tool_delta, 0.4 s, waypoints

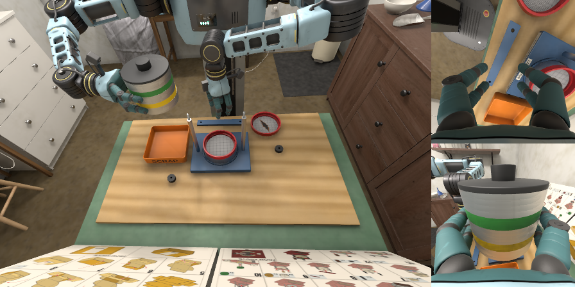R -202 314 414, 98 5 -17, -17 0 -99, 104, tips 19 -59 131, 19 61 132, -19 60 132, -19 -60 132. L -32 496 517, -1 100 -1, 35 -1 -94, 48, tips 19 31 131, 19 -33 131, -19 -33 131, -19 34 131. Base. Camera 1404, -8 81 59, 100 9 0

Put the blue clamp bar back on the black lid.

R501500500500500500485t500535502i501445498m501448498r501551498 L503488547501501546492t500497500i500503500m500503500r500497500 B500500500
